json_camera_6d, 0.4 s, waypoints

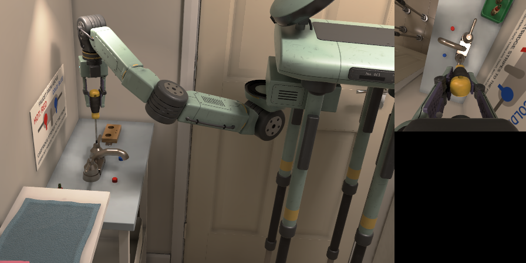R -333 -101 1603, -6 87 49, -94 11 -32, 31. Camera 954, 6 -87 -49
{"arm": {"position": [-0.333, -0.101, 1.603], "rotation": [0.327, 0.481, -0.814, -0.943, 0.107, -0.315], "gripper": 0.031}}

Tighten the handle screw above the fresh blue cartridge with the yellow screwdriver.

{"arm": {"position": [-0.336, -0.100, 1.606], "rotation": [-0.577, 0.367, -0.729, -0.814, -0.331, 0.478], "gripper": 0.021}}
